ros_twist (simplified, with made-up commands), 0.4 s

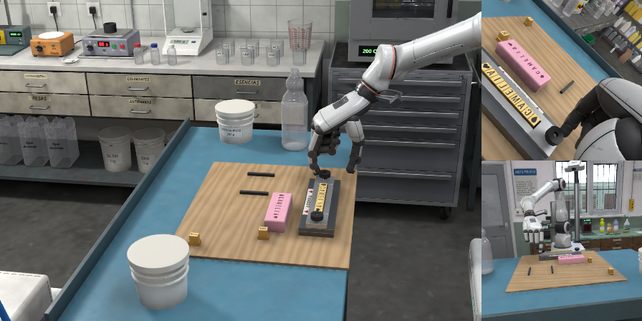R 520 -176 63, 1 0 -100, 95 30 1, 40, tips 21 25 177, 21 110 178, 9 62 105, -14 57 94, -30 55 84. Base. Camera 359 1329 795, 23 -87 -43, -97 -24 -4

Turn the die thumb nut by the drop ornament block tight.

twist: {linear: {x: -0.044, y: -0.022, z: 0.000}, angular: {x: -0.01, y: 0.00, z: 0.00}}
gripper: {position: 0.039}
thumb: {thumb_x: 0.000, thumb_y: 0.000, thumb_z: 0.000}
index: {index_x: 0.001, index_y: -0.003, index_z: 0.000}
middle: {middle_x: 0.000, middle_y: 0.000, middle_z: 0.000}
ring: {ring_x: 0.000, ring_y: 0.000, ring_z: 0.000}
little: {little_x: 0.000, little_y: 0.000, little_z: 0.000}
cmd_vel: {linear: {x: 0.000, y: 0.000}, angular: {z: 0.000}}
